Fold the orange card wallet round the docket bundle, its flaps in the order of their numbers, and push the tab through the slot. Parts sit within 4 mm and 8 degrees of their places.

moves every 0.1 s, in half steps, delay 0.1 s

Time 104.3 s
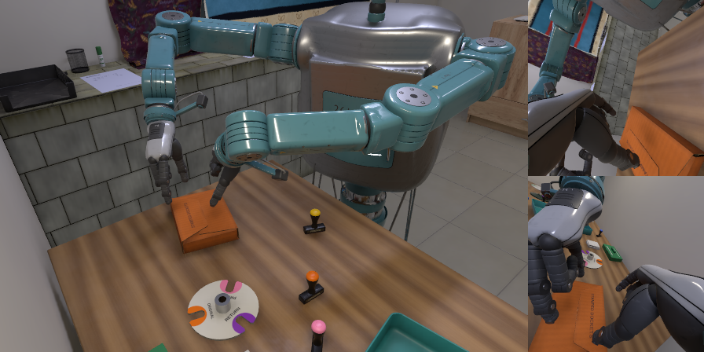C532 R452610410519597487485490402054t515500624i515594625m506543574e439552511 L473610411456589507509512401053t515500625i515406625m506456574e561569399

hold
hold
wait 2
R502500501
hold
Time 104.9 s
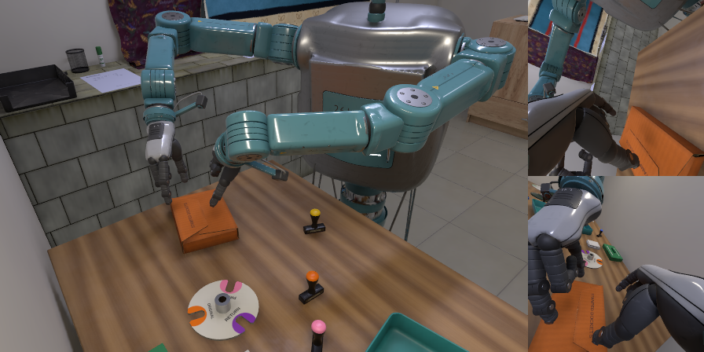C532 R452610410519597487485490402054t515500624i515594625m506543574e439552511 L473610411455589507509512401053t515500625i515406625m506456574e561570398

hold
hold
R497482508t500495500i500505500 L514480501t500506500i500495500e521484476
R494462518t500498500i500502500 L530462501t500504500i500497500e540472455
R492452527t500493500i500506500 L546454500t500508499i500492499e552472449
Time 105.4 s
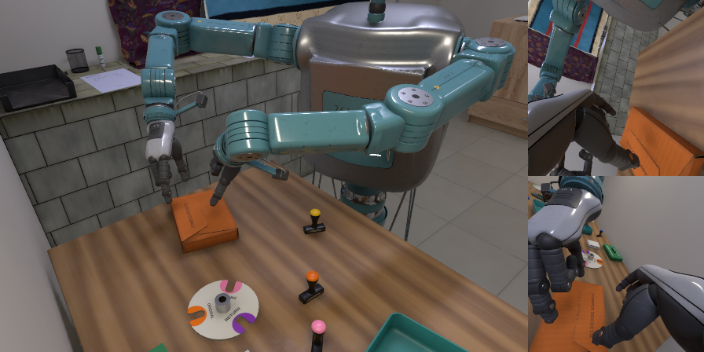C532 R452609411519597487485490402056t515498624i515595625m506543574e439552512 L473609411455589507509512401055t515501625i515405625m506456574e563568396

R489456530t500498500i500502500 L550456504t500503500i500497500
R489464527t500493499i500506499 L546462506t500508498i500493498
R491474521t500495499i500505499 L538474507
R494486511t500495499 L522488504
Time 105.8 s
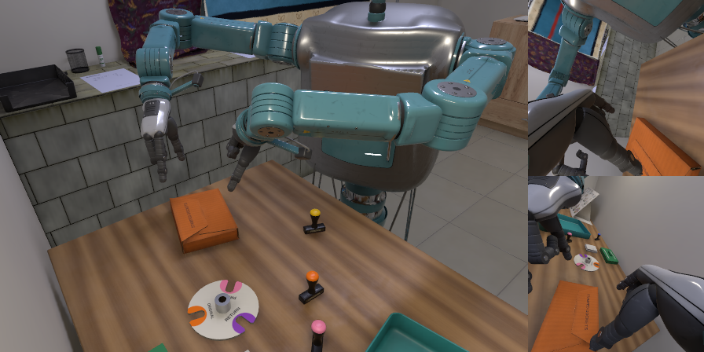C532 R450600416519597487485490402064t515493624i515599626m506543574e440551519 L483599412455589506509512401066t515508624i515398625m506456574e574563387

hold
L500500500
hold
hold
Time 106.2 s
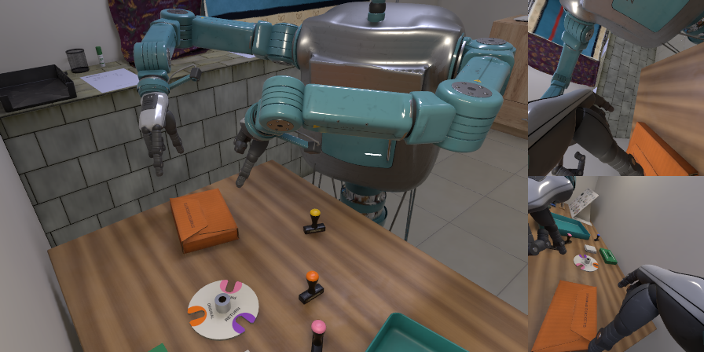C532 R449598418519597487485490402072t515488623i515606623m506543574e440551520 L486598412455589507509512401072t515513623i515395623m506456574e577563385

hold
hold
hold
hold
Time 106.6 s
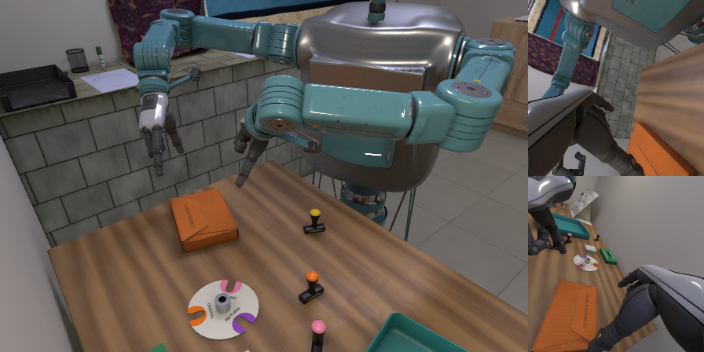C532 R449598418519597487485490402072t515488623i515606623m506543574e440551520 L486598412455589507509512401072t515513623i515395623m506456574e577563385

hold
hold
hold
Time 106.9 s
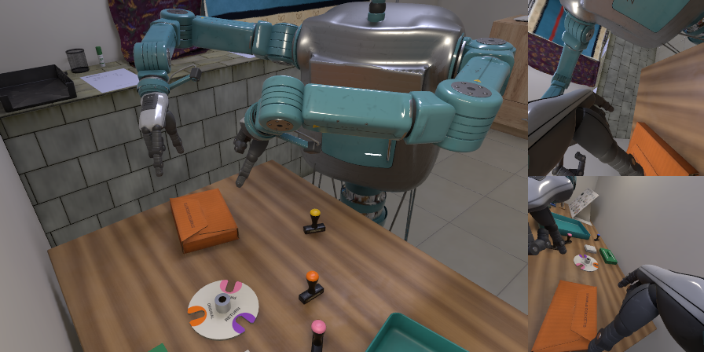C532 R449598418519597487485490402072t515488623i515606623m506543574e440551520 L486598412455589507509512401072t515513623i515395623m506456574e577563385

hold
hold
hold
hold
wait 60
done
